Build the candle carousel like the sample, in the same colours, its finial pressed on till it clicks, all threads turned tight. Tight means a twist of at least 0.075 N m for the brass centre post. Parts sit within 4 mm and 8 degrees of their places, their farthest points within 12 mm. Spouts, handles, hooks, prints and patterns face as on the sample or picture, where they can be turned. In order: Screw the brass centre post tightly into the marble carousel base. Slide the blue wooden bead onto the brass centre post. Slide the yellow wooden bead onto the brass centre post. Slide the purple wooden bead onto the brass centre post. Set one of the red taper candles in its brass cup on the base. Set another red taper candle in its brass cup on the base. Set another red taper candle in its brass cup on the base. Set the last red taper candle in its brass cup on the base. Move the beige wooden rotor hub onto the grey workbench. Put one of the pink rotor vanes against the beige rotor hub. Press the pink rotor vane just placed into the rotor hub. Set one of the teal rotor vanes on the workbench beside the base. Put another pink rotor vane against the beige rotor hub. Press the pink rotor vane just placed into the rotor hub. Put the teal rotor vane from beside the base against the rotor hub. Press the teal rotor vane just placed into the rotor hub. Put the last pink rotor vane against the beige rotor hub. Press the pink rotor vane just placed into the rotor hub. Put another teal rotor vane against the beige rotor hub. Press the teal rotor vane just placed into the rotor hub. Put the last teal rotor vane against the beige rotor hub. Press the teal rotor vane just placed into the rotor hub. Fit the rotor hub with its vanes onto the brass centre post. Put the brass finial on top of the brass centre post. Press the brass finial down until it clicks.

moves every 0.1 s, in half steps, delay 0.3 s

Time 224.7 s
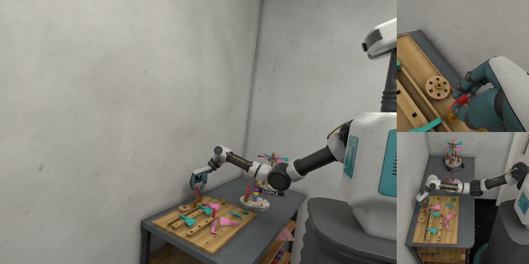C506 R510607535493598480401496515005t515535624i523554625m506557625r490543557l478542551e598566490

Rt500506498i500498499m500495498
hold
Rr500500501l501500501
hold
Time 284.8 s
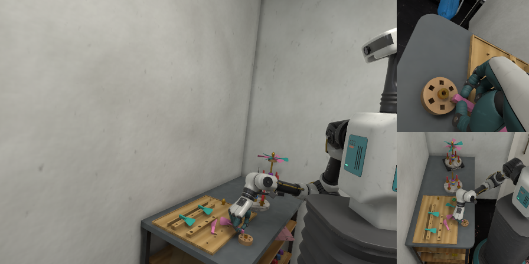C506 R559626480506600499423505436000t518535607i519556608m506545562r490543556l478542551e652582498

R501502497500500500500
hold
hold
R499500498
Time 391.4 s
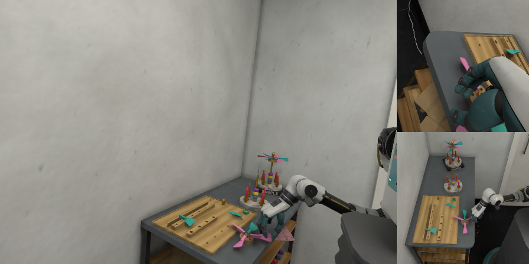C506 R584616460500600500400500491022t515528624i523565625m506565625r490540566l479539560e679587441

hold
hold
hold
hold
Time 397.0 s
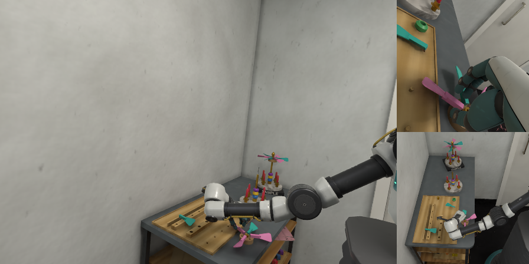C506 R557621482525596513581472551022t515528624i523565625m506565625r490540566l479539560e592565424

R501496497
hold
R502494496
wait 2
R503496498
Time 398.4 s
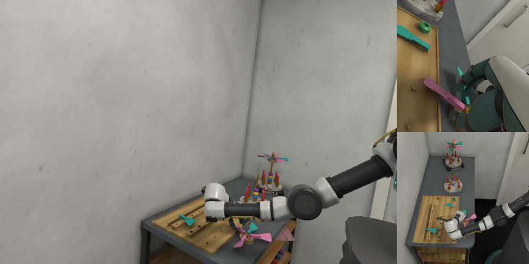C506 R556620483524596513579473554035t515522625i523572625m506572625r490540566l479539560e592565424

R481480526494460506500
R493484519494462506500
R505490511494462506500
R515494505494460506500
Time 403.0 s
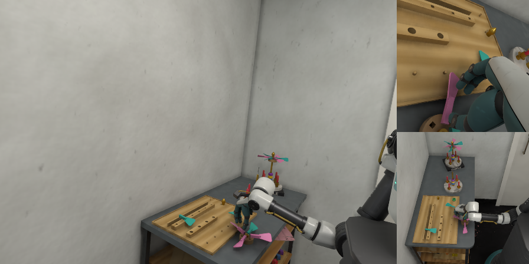C506 R561620488500600499469501595035t514522625i523572625m506572625r490540566l479539560e630591417

R499482498500496500500t500507498i500497499m500497499r500500498l500500499
Rt500502500i500499500m500499500r500501500l501500500
Rt500505499i500497500m500497499r500500499l500500499
Rt501507498i500496499m500496499r500500497l501500497
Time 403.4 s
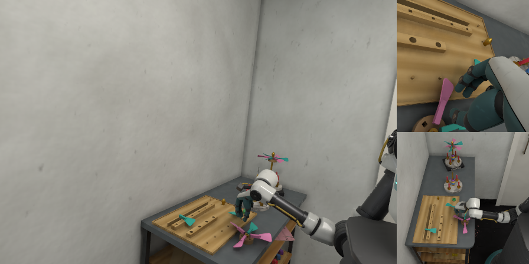C506 R561613488499600500463500593025t515528624i523568625m506567625r490540566l479539560e630591418

Rt500498500i500501500m500501500r500500501l500500501 B500499501
Rt500495501i500501500m500501501l500500501 B502494508
Rr500500502 B505484523
B509473539
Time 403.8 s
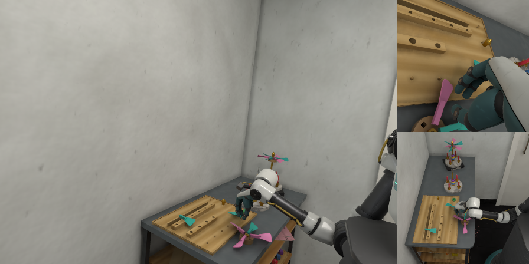C506 R561613488500600500463500593014t516535623i523564624m506564624r490540564l479539558e629591418

B513463552
B516455563
R499502506 B517451570
B518450571
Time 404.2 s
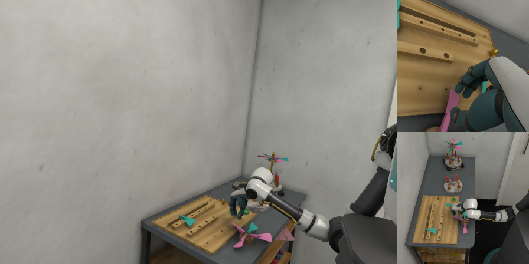C506 R553612488500600501456499590022t515529624i523566625m506566625r490540566l479539559e627591424

B517453568
B515457562
B512465551
B509474538
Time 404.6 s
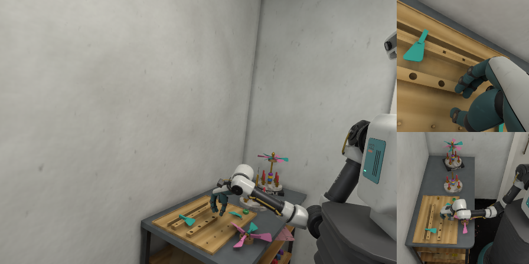C506 R532613493500600500439500579022t515528624i523566625m506566625r490540566l479539559e619591443

B505486521
hold
hold
hold
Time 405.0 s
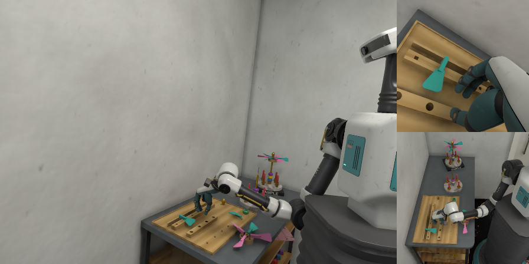C506 R517613492500600500428500570022t515528624i523566625m506566625r490540566l479539559e609591455

hold
hold
hold
hold
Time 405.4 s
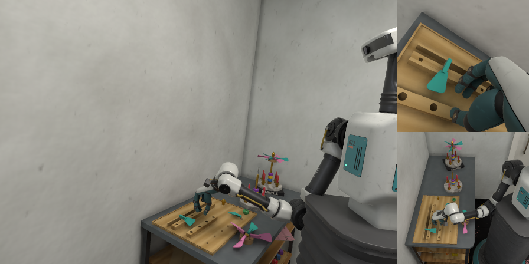C506 R517612490500600500428500569022t515528624i523566625m506566625r490540566l479539559e608591455

hold
hold
R504494499500496500500
R509492503497490499500
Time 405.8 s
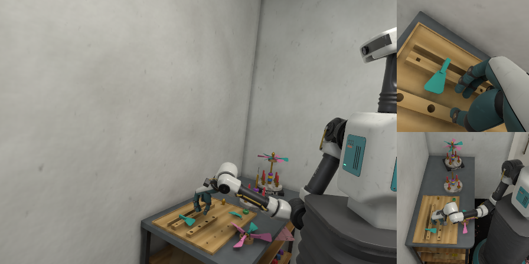C506 R517613492500600500428500569022t515528624i523566625m506566625r490540566l479539559e608591456

R517490511494484499500
R523488514494476499500
R531486518492470498500
R536486519492466498500
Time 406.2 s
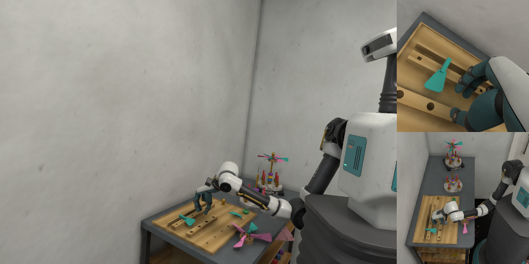C506 R518612492500600498425501566022t515528624i523566625m506566625r490540566l479539559e609591458

R539488523491462497500
R540492521491462497500
R541492523491462497500
R541496523491462494500
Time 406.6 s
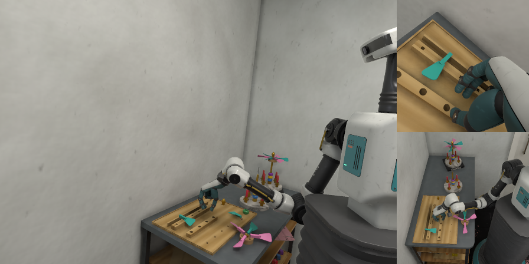C506 R524610496503600493412505547022t515528624i523566625m506566625r490540566l479539559e616592471

R545496525491462494500
R545498525491462494500
R548500526491464494500
R549502528492464491500
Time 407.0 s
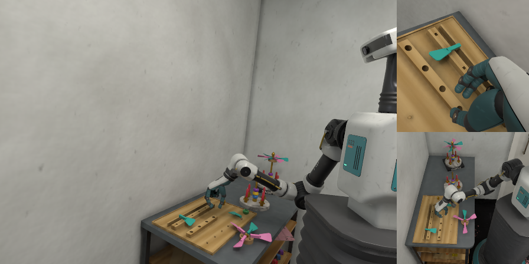C506 R533610501509599489403511520022t515528624i523566625m506566625r490540566l479539559e627586494

R553506530492462491500
R553508530495464492500
R557512532495464492500
R558518534495464492500
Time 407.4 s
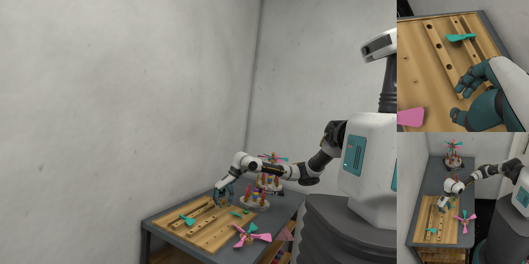C506 R544610508518598487402517492022t515528624i523566625m506566625r490540566l479539559e639568518

R554520532496466491500
R545520525497472492500
R533516517497480495500
R521512510498488497500
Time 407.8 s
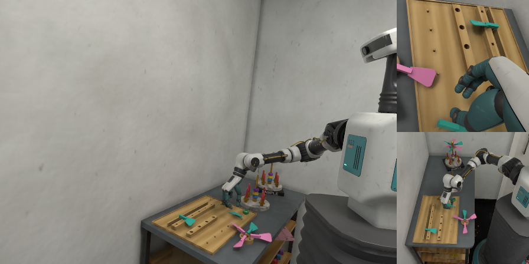C506 R557614515527596490409522466022t515528624i523566625m506566625r490540566l479539559e643543533

R511506502
hold
hold
hold
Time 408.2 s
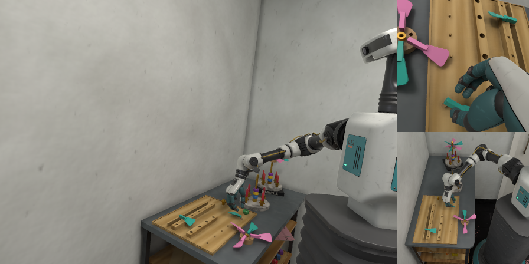C506 R563617519531595492415524454022t515528624i523566625m506566625r490540566l479539559e642536535

hold
R499498498
R497498499
hold
R499498498
hold
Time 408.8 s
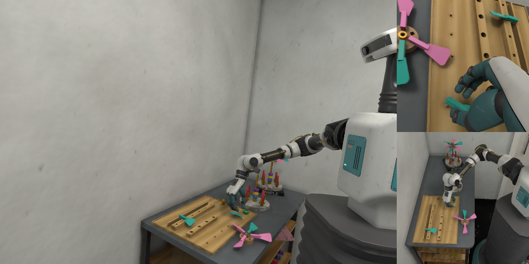C506 R563618519532595492415525454022t515528624i523566625m506566625r490540566l479539559e642536535

hold
R500506500502498499500
R500518500502496499500
R501532497
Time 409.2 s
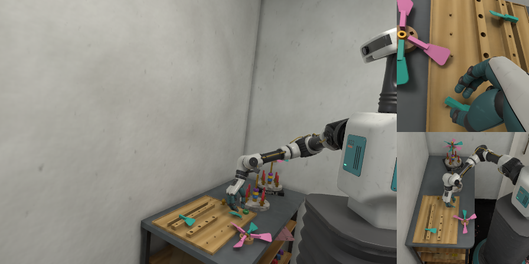C506 R563618519532595492415525454022t515528624i523566625m506566625r490540566l479539559e643538535

R501536497500498500500t500502500i500497500m500497500
R501530497t500504499i500499500m500498499
R501518497t500502500i500497500m500498500
R499506498t500503499i500501500m500499499
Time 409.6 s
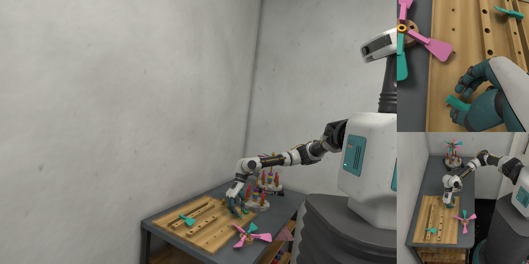C506 R563623519532594493416525453022t515528624i523566625m506566625r490540566l479539559e644546531

R499500498t500500501i500499501m500499501
Rt500502500i500499500m500499500
Ri500496500m500497500
Rt500504500i500494500m500495500
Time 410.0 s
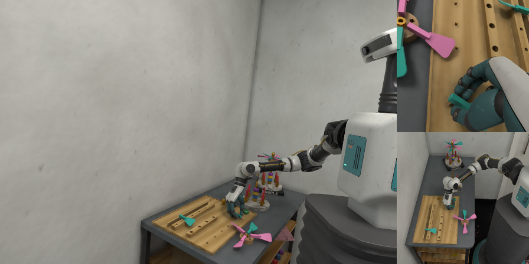C506 R563627519532594493416525452017t515532624i523564625m506563625r490540566l479539559e644554527

hold
Rt500503500i500495500m500496500
Ri500494500m500495500
Rt500499500i500497500m500497500
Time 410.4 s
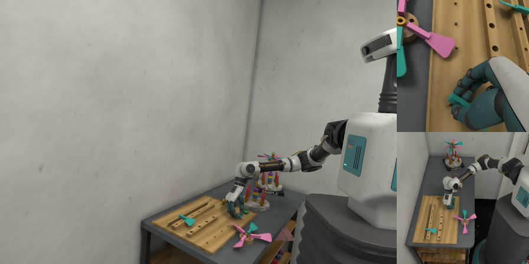C506 R563627519532594493416525452011t515534624i524560626m506559625r490540566l479539559e644554527

Rt500505499i500498499m500499499
Rt501510497i499498498m500498498r500500498l500500498
Rt501513496i499497498m500497498r500500497l501500497
Ri499496498
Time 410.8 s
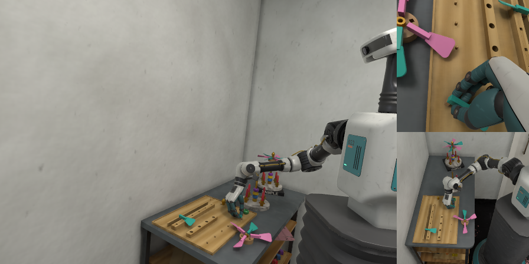C506 R563627519532594493416525452008t515533625i524556626m506556626r490540566l479539559e644554527

Ri499494498m500495498r500500497l501501497
Rr500500497
Rl500500498
Rr500500497l500500498
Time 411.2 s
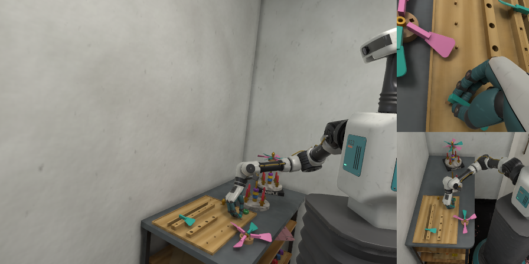C506 R563627519532594493416525452006t516536624i524557625m506557625r490540563l479539557e644554527

R499496498
R499492498500498500500r500501497l500501498
R499484496501496502500
R499478491501492504500
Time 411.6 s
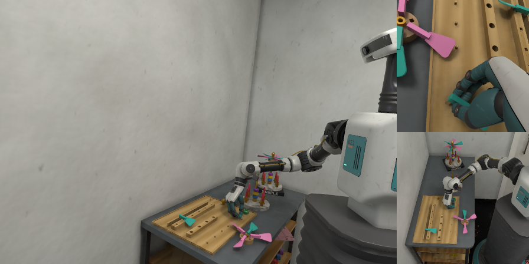C506 R563627519532594493416525453006t516536624i524557625m506557625r490540560l479540554e644554527

R500472481499486506500r499501499l500501498
R499468472498480508500
R497468462499474513500
R495470456500468514500r500501499
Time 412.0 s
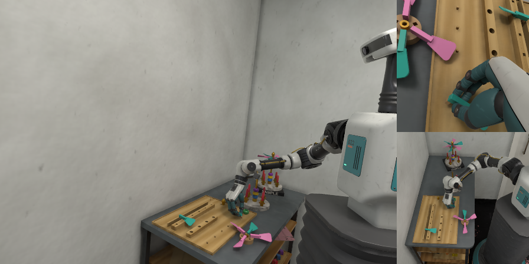C506 R563624518530595495417524449006t516536624i524557625m507557625r490541557l479541552e644551529

R494474451498466516500
R495478448497466514500
R494484447495466515500
R494486447495466515500
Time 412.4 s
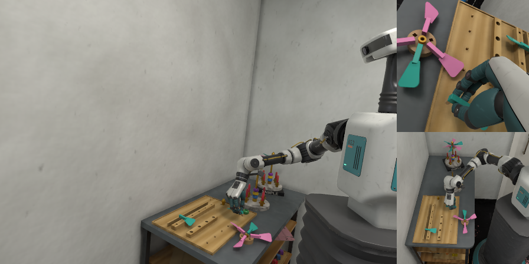C506 R562618511522597500428516433006t516536624i524557625m507557625r490542556l478541551e644544532

R494488447494466516500
R493490445493466514500
R493494445492466513500
R493496445492466513500
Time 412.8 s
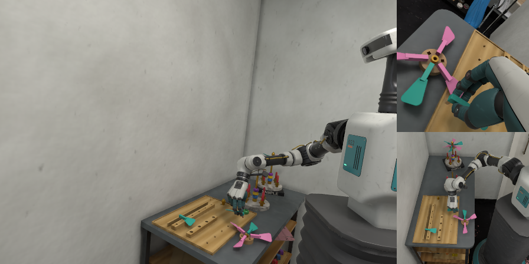C506 R561615500511599501445507417006t516536624i524557625m507557625r490542556l478541551e644548531

R494500447492466513500
R492504448490468511500
R493510452489470509500
R493514457489472509500
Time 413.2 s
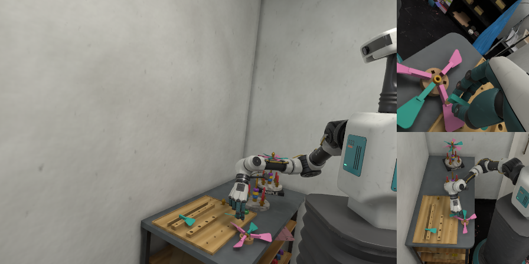C506 R559614489501600496468497405006t516536624i524557625m507557625r490542556l478541551e642559524

R495518467493478507500
R496518479496486505500
R498514489498492504500
R498508494
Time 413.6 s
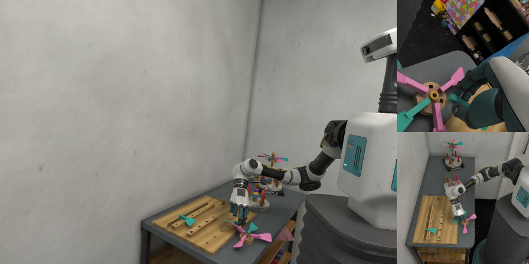C506 R558617479495599488490488401006t516536624i524557625m507557625r490542556l478541551e638572514

R501504497
hold
hold
hold
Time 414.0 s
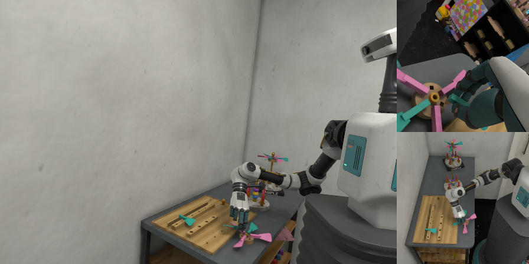C506 R557620477494599487495486401006t516536624i524556625m507557625r490542556l478541551e637577508

R498504497501498497500
R498508497499496496500
R498508497
R498506497499496498500
hold
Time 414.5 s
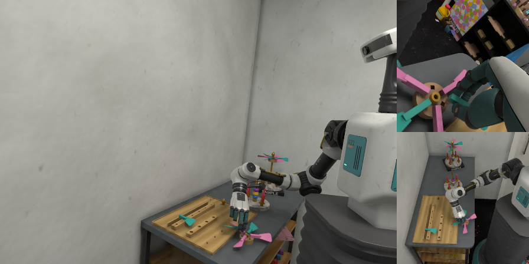C506 R557621477495599487495487401006t516536624i524556625m507557625r490542556l478541551e636578507

R499500498
hold
R501498497
hold
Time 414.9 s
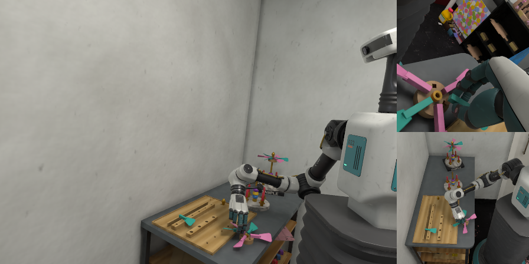C506 R557622477497599486498486401006t516536624i524556625m507557625r490542556l478541551e635579505

R501498497
R502500499
R502504499
R501508497
hold
R499500498
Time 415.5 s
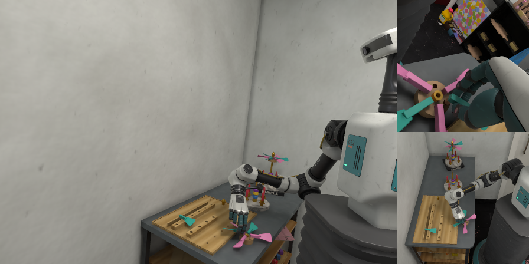C506 R557623477497599486498486401006t516536624i524556625m507557625r490542556l478541551e635579505

hold
hold
R502502496501500509500
R505506497501500516500
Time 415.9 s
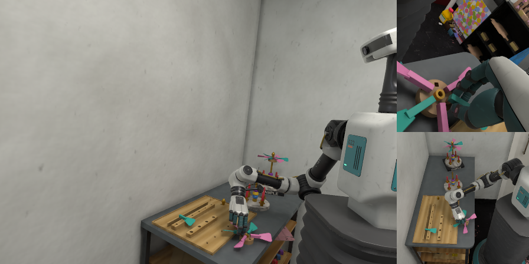C506 R557624477497599486498486401006t516536624i524556625m507557625r490542556l478541551e635580504

R505506497502500513500
hold
hold
Rt503510497i499495499r500501499
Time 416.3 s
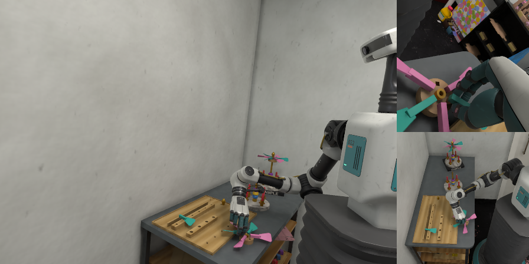C506 R557625477491599486499486401006t515536624i524556625m507557625r490542556l478541551e638579505

hold
hold
hold
R499496496t501508498i499496499m499496499
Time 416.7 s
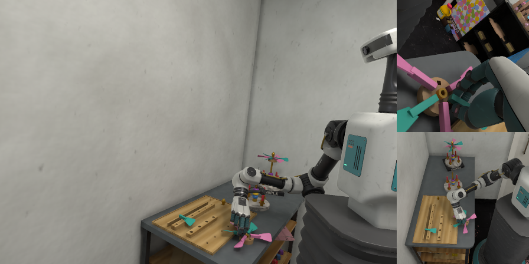C506 R558625477489598487499486401006t516536624i524556625m507557625r490542556l478541551e639579506

Rt500503499i500499499m500499499
Rt500499500i500501500m500501500
R499496498t500497500i500503500m500503500
hold
Rm500502500
